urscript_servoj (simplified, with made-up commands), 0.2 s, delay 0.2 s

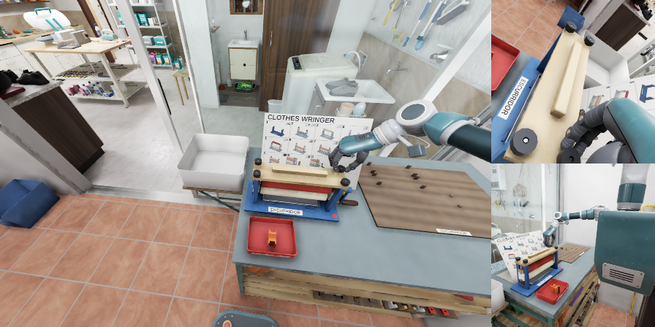R joints 105 57 -114 79 135 -66 -72, 563 -256 199, -1 0 -100, 15 99 -1, 17, tips 15 31 124, 24 62 125, 6 64 126, -10 40 59, -21 40 54. Torso joints 781. Base. Camera 133 7 623, 69 10 -72, 14 -99 0
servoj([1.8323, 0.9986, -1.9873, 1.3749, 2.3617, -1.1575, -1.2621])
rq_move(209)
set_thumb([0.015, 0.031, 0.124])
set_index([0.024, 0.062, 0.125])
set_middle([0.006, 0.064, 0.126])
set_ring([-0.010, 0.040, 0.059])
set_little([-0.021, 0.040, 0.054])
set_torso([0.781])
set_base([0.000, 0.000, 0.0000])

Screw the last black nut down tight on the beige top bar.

servoj([2.0743, 1.1205, -2.2416, 1.7202, 1.9148, -0.7071, -0.2754])
rq_move(249)
set_thumb([0.016, 0.043, 0.121])
set_index([0.022, 0.055, 0.123])
set_middle([0.006, 0.055, 0.123])
set_ring([-0.010, 0.041, 0.057])
set_little([-0.021, 0.041, 0.052])
set_base([0.000, 0.000, 0.0002])
